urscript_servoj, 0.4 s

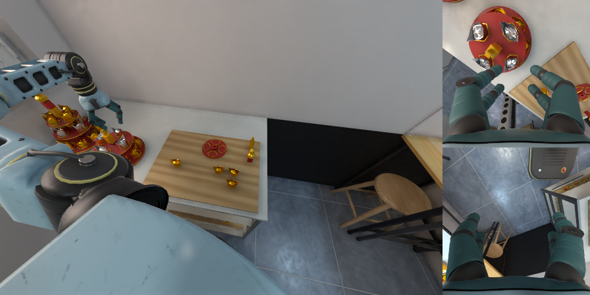R joints 137 102 -113 134 -80 113 126, 299 -367 1062, 0 0 -100, 0 100 0, 112, tips 19 -66 131, 19 66 131, -19 66 131, -19 -66 131. L joints 64 118 -77 84 -78 81 -53, 218 683 981, 0 1 -100, 94 -34 0, 43, tips 19 30 131, 19 -29 131, -19 -29 131, -19 29 131. Torso joints 701. Base. Head 36 52. Camera 111 45 1395, 50 36 -79, 59 -81 0
servoj([2.3870, 1.7819, -1.9643, 2.3415, -1.3907, 1.9658, 2.2003]) # right
rq_move(0) # right
set_thumb([0.019, -0.066, 0.131]) # right
set_index([0.019, 0.066, 0.131]) # right
set_middle([-0.019, 0.066, 0.131]) # right
set_ring([-0.019, -0.066, 0.131]) # right
servoj([1.1236, 2.0519, -1.3398, 1.4621, -1.3567, 1.4223, -0.9284]) # left
rq_move(158) # left
set_thumb([0.019, 0.030, 0.131]) # left
set_index([0.019, -0.029, 0.131]) # left
set_middle([-0.019, -0.029, 0.131]) # left
set_ring([-0.019, 0.029, 0.131]) # left
set_torso([0.701])
set_base([0.000, 0.000, 0.0000])
set_head([0.6266, 0.9072])

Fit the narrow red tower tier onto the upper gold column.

servoj([2.3872, 1.7824, -1.9642, 2.3408, -1.3903, 1.9657, 2.1995]) # right
servoj([1.0702, 1.9458, -1.3176, 1.6966, -1.4184, 1.3338, -0.5921]) # left
rq_move(156) # left
set_index([0.019, -0.030, 0.131]) # left
set_ring([-0.019, 0.030, 0.131]) # left
set_base([0.000, 0.000, -0.0002])
set_head([0.6256, 0.9076])
